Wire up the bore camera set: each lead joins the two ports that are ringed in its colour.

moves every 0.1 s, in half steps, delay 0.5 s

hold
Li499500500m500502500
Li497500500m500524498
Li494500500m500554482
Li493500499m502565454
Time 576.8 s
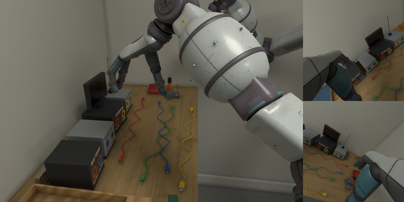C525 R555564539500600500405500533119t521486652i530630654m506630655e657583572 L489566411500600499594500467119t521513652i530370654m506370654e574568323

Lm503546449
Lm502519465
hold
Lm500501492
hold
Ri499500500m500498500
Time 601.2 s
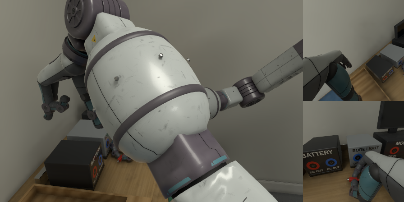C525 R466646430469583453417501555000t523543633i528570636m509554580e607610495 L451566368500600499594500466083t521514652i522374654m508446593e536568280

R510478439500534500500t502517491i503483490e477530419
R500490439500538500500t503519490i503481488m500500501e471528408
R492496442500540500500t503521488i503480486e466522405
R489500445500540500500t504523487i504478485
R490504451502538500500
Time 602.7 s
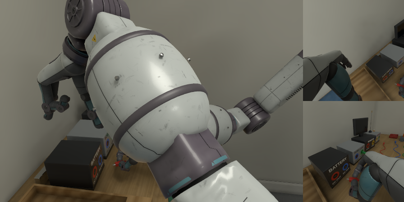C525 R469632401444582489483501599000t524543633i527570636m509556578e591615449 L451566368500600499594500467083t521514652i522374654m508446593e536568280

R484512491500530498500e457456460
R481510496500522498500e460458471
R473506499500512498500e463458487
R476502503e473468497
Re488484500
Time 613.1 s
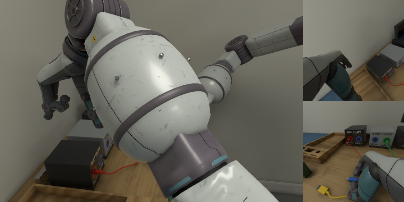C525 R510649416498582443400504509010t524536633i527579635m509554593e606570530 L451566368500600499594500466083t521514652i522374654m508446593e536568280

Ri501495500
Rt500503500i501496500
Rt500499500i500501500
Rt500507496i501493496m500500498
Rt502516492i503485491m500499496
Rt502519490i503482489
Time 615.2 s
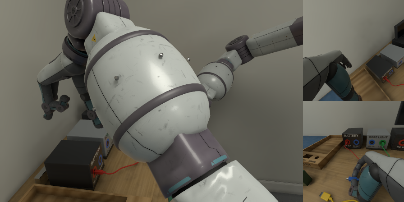C525 R509641415492581442403507524000t524543633i528570635m509555578e609574530 L451566368500600499594500466083t521514652i522374654m508446593e536568280

R488484492495538497500t503522488i501478486
R488486492495538497500t505522488i504478485e478532460
R482488491497540495500e468528455
R478490492497540495500e468528451
R474492491497538495500e466528446
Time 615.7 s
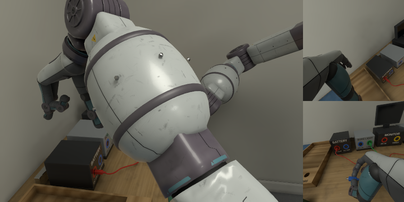C525 R506635414475579445417513555000t523544633i528570635m509556578e608582524 L451566368500600499594500467083t521514652i522374654m508446593e536568280

R470496494497538496500e465526446
R466500495497538496500e463526440
R464502493497538495500e463524438
R456502495495540495500e460520435
R454506495495540497500
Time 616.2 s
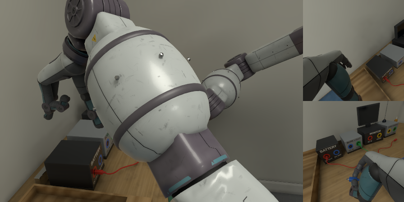C525 R501632413462578451439518577000t523544633i527570636m509556578e601590513 L451566368500600499594500466083t521514652i522374654m508446593e536568280

R453512497497538496500
R448510496497538496500
R446510497497538495500t506520489i504479486e458506425
R446514497497538495500t506521489e456502425
R445512499497538496500t506522488i505478485e459498427
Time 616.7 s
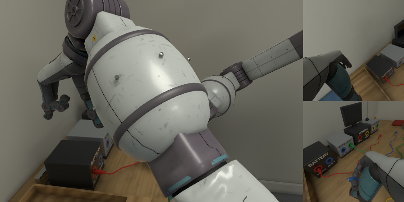C525 R490633412449578464472525593000t523544633i527570636m509556578e592596497 L451566368500600499594499467083t521514652i522374654m508446593e536568280

R449512498497536496500e463498428
R451508498498530498500e466492435
R455508499498524498500
R460506502500516498500
R466504503500508500500
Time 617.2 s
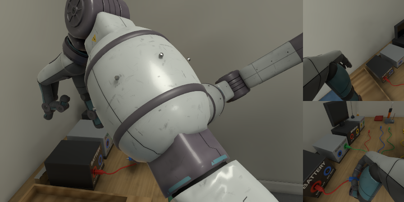C525 R477635412444580478502528596000t524544633i528570636m509556578e582598478 L451566368500600499594500467083t521514652i522374654m508446593e536568280

R480502502
Rt504519490i504481487
R500498500500500500500t504515492i503485490m500500498
Rt503511495i502488493
Rt502509496i499489493m500500499
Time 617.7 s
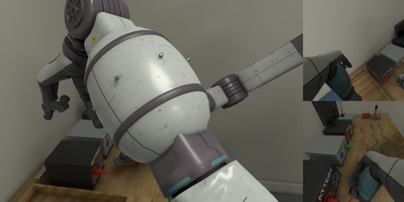C525 R464638413442581489524530592000t524543633i527570636m509556578e575596465 L451566368500600499594500467083t521514652i522374654m508446593e536568280

Rm500500501
Ri502490494
hold
R500500500
hold
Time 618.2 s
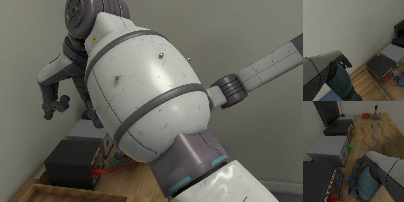C525 R464638413442581489524530592000t525543633i527570635m509556577e575595465 L451566368500600499594500466083t521514652i522374654m508446593e536568280

R498500500
R486500501500494502500
R474498503501486504500
R473498506501486504500
R476500505499490504500t502511495i502489494m500500501
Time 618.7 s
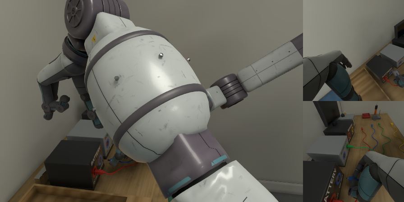C525 R464638413442581489524530592000t525543633i527570635m509556578e575595465 L451566368500600499594500466083t521514652i522374654m508446593e536568280

R480500502e493490504
R484500503t502510495i502490494
hold
R496500501t502511495i502489494
R498500500t503514494i503487492
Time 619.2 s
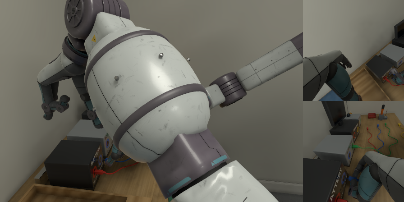C525 R458638413441579484515530594000t525543633i527570635m509556578e574594466 L451566368500600499594500466083t521514652i522374654m508446593e536568280

Rt502511495i502489494
Rt502514494i502487492
Rt502516492i502484490
Rt503513494i503487492
Rt503516492i503485490
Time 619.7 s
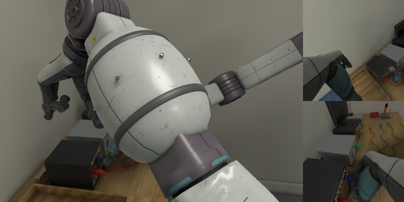C525 R456637414441579484515531594000t526543633i528570635m509556579e573593466 L451566368500600499594500466083t521514652i522374654m508446593e536568280

Rt503517491i502482488
Rt503515493i502484490m500500499
R498502500t502512495i502488493m500500498
R496504499t502510496i502490494m500500499
R488504500t502511495i502489494
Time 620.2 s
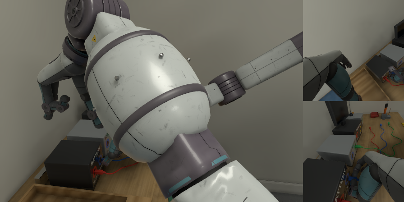C525 R456637414440579484515531594000t525543633i528570635m509556579e573593466 L451566368500600499594500466083t521514652i522374654m508446593e536568280

R480504502t503513494i503487492m500500501
R482502502t503516492i503484490
Rt504518491i504482489
Rt503520490i502480487
Rt504522488i503478485
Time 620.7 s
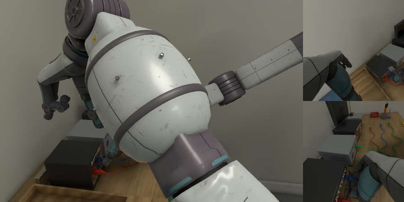C525 R455638414441579484515530594000t525543633i527570635m509556577e573593466 L452566368500600499594500466083t521514652i522374654m508446593e536568280

Ri505478485
hold
R498502500
hold
hold
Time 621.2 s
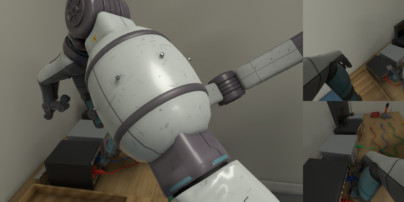C525 R454638414440579484515531594000t525543633i527570635m509556578e572592465 L451566368500600499594500466083t521514652i522374654m508446593e536568280

hold
R500500500
hold
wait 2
Rt504520490i504480487 Li499501500
Rt502509496i502490495 Lt500496501i500505500
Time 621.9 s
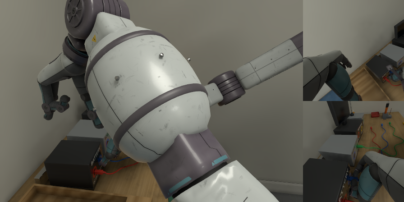C525 R454638414440579484515531594000t525543633i527570635m509556578e572592465 L451566368500600499594500466083t521514652i522374654m508446593e536568280

Rt500499500i499500500 Lt500493501i500507500
Lt500490501i500506499
Rt500499500i500501500 Lt500490500i500506498
Rt500499500i500501500 Lt500490500i500507499
Rt500498500i500502500 Lt500490500i500509500
Rt500494500i499507499m500499502 Lt500490500i500510496
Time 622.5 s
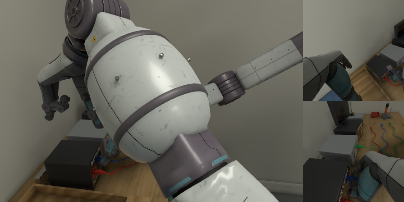C525 R454638414440579484515530594000t525543633i527570635m509556578e572592465 L451566368500600499594500466075t521510653i522382656m508446593e536568280

Rt500493500i499510499m500498508 Lt500491498i501510490
Rt500496500i499506500m500498509 Lt501490492i502509485
Rt499500500m500499509 Lt502489484i502508485
Rt500501500m500500507 Lt502490483i502509491
Rt500501500 Lt501493489i502509497
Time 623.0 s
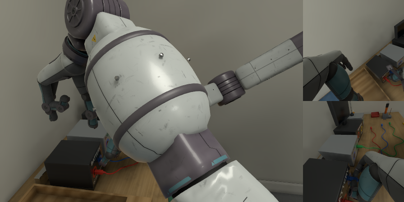C525 R454638414441579484515530594006t525539633i527574635m509556579e572592465 L451566368500600499594500466052t522493653i522396653m508446593e536568280

Lt500492495i501510500
Rm500500501 Lt500491498i501505500
Lt500492499i500505500
Lt500494500
Lt500499500i500502500
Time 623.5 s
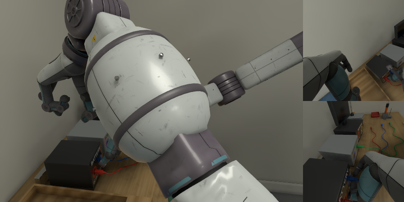C525 R454638414441579484515530594011t524536633i526580635m509554591e572592465 L451566368500600499594500466029t524477636i525411635m508446593e536568280

Lt500499500
Lt500498500
Lt500499499i500503499m500500499
R498502500 Lt500501500i500500499
Lt500499500i500499500
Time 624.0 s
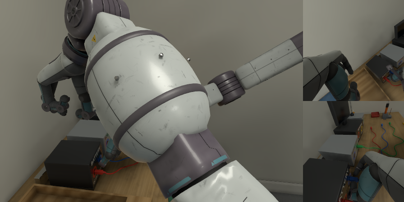C525 R454638414441579484515530594010t524536633i526580635m509554592e572592465 L451566368500600499594500466013t524466633i526420636m508446593e536568280

R508490498
R522472500502498500500
R531456502505490497500
R534448507507480494500
R533444514511472494500e505476562
R532442518513468493500e504468569
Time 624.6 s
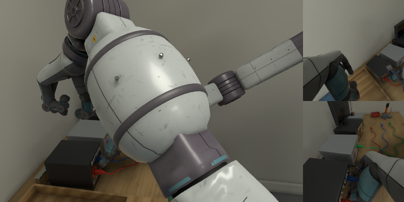C525 R455636413441579484515530594010t524536633i526580635m509554592e572592465 L451566368500600499594500466011t524464633i526420635m508446592e536568280

R525438523515466493500e502462569
R516438529513464491500e503460567
R509436533513464491500e501454565
R503434536514464491500e501450563
R501436536514464491500e502446559
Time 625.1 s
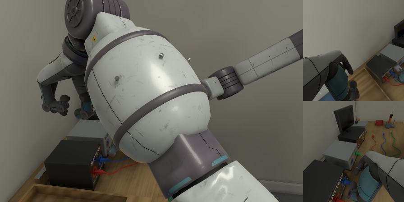C525 R464623416448583480496521598010t524536633i526580635m509554592e574588478 L451566368500600499594500466011t524464633i526420635m508446592e536568280

R498436539513464493500e504446558
R496434540513464493500e505444556
R496438540513464493500e504446552
R492434540513464493500e506444550
R492434542513464493500e507442545
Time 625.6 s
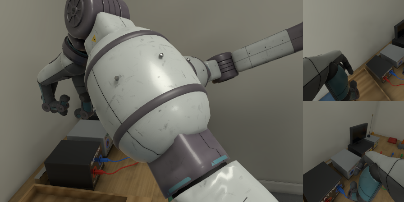C525 R466608424460589476468511594010t524536633i526580635m509554592e574576494 L451566368500600499594499466011t524464633i526420635m508446592e536568280

R492434542515466493500e507442544
R492436542515466493500e508444539
R492436540513464491500e507446535
R490432541513464493500e509444533
R491434538513464493500e508446531
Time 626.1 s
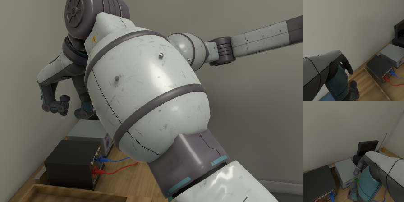C525 R465591434473593477440502580010t524536633i526580635m509554592e575562507 L451566368500600499594500466011t524464633i526420635m508446592e536568280

R493436536513466493500e508448527
R493432536513466493500
R493430536513464493500
R496430531513464493500
R498428531515466493500
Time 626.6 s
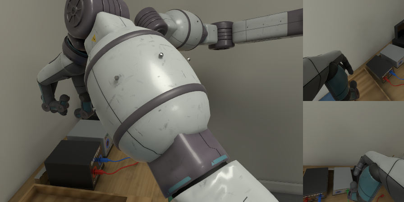C525 R464573446487598484416498554010t524536633i526580635m509554592e577547516 L451566368500600499594500466011t524464633i526420635m508446592e536568280

R499428525513468493500
R500432520511470494500e499450504
R501446514509474494500
R500458510507482496500
R499480504504490497500
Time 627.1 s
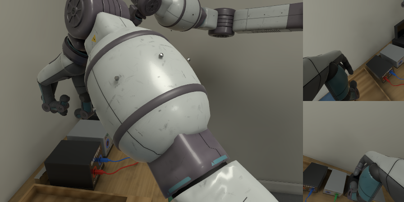C525 R463557454496600493404498528010t524536633i526580635m509554592e578534521 L451566368500600499594500466011t524464633i526420635m508446592e536568280

hold
R500498500
hold
hold
B500499501
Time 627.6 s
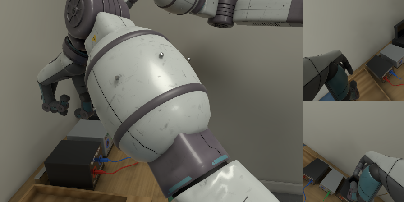C525 R463544458501600500400501509010t524536633i526580635m509554592e578526521 L451566368500600499594499466011t524464633i526420635m508446592e536568280

B500497502
B500493504
B499490506
R501500504 B499486508
B499483510
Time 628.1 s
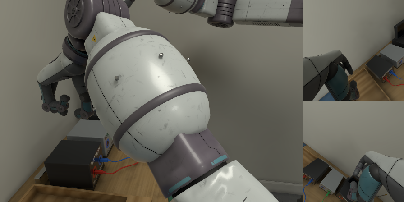C525 R463544458501600500400501509010t524536633i526580635m509554592e578525521 L451566368500600499594500467011t524464633i526420635m508446592e536568280

B499480512
B499478514
B499475516
B499472518
B498470519
